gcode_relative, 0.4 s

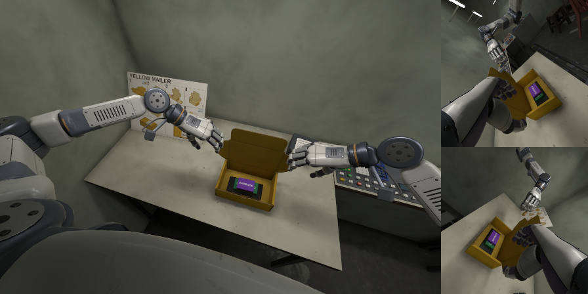R 462 -139 1091, 12 21 -97, -4 98 21, 59, tips 15 10 125, 21 84 125, 4 84 125, -12 85 122, -27 87 109. L 456 181 1089, 12 -20 -97, 0 98 -20, 60, tips 15 -9 125, 21 -84 125, 4 -84 125, -13 -85 122, -28 -87 110. Head 18 52. Camera 121 24 1565, 58 19 -79, 31 -95 0

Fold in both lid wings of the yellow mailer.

T1 G91 G1 X21.1 Y-1.4 Z12.7 A1.9 B-4.6 C23.7 S60.0
T2 G91 G1 X21.3 Y2.1 Z12.7 A-1.4 B-4.7 C-23.3 S59.9
